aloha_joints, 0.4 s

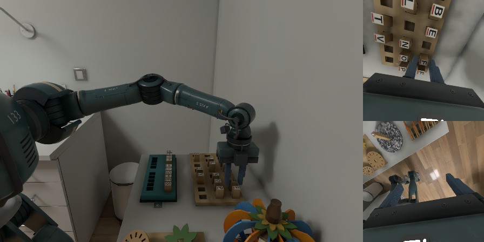R joints 163 57 -135 95 -55 108 -152, 373 -361 290, 0 0 -100, 0 -100 0, 110. L joints 103 31 -115 55 -69 82 -55, 607 282 35, 0 -1 -100, 97 26 0, 29. Torso joints 265. Base. Camera 564 -266 432, -20 91 -36, 97 22 1
[1.799, 0.534, -2.011, 0.959, -1.211, 1.423, -0.957, 0.27, 2.842, 0.991, -2.361, 1.653, -0.953, 1.884, -2.646, 1.00, 0.265, 0.000, 0.000, 0.000]

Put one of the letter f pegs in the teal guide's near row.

[1.791, 0.534, -2.012, 0.960, -1.214, 1.413, -0.956, 0.24, 2.842, 0.991, -2.362, 1.653, -0.953, 1.884, -2.646, 1.00, 0.265, 0.000, 0.000, 0.000]
